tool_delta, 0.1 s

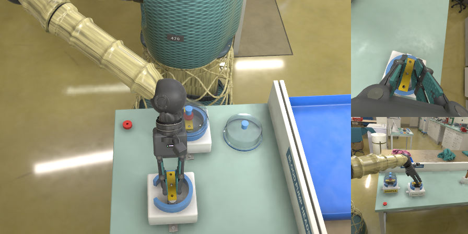R -14 941 502, 3 84 -54, -100 -1 -7, 21. Camera 1065, 0 80 61, 100 0 0

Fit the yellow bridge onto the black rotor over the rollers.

R500499502501500499479
